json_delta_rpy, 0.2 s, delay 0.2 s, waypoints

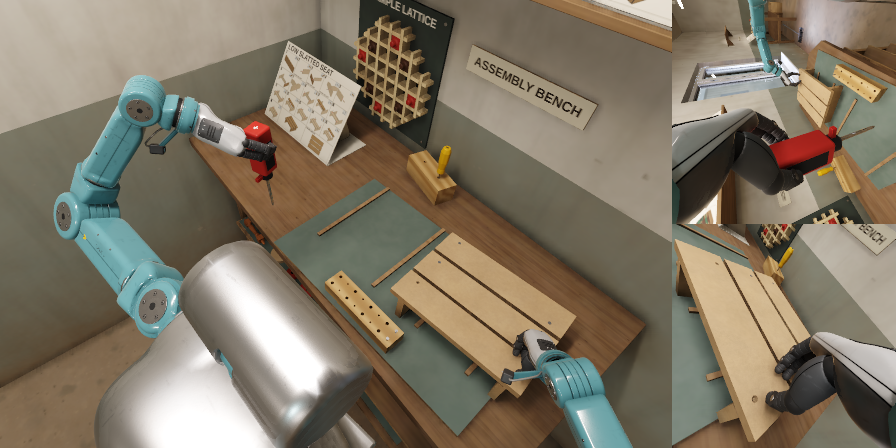R 517 -249 128, 0 0 -100, 91 41 1, 29, tips 15 25 125, 24 68 125, 6 69 126. L 379 378 452, 79 6 -61, -7 100 0, 36, tips 15 -21 124, 24 -72 126, 6 -71 125. Base. Camera 21 -173 959, 47 44 -77, 68 -73 0

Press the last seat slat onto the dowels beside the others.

{"right": {"position": {"x": 0.0, "y": 0.0, "z": -18.0}, "rotation": {"roll": -0.2, "pitch": -0.1, "yaw": -0.1}, "thumb": {"thumb_x": 0.2, "thumb_y": 0.1, "thumb_z": 0.1}, "index": {"index_x": 0.0, "index_y": 0.6, "index_z": 0.2}, "middle": {"middle_x": 0.0, "middle_y": -0.1, "middle_z": -0.2}}, "left": {"position": {"x": 0.1, "y": -0.3, "z": 1.2}, "grip": 0.21, "thumb": {"thumb_x": 5.1, "thumb_y": -35.1, "thumb_z": -12.7}, "index": {"index_x": -2.3, "index_y": 20.6, "index_z": -5.8}, "middle": {"middle_x": -0.8, "middle_y": 18.2, "middle_z": -7.1}}, "base": {"forward": 0.0, "left": 0.1, "turn_left": 0.0}}
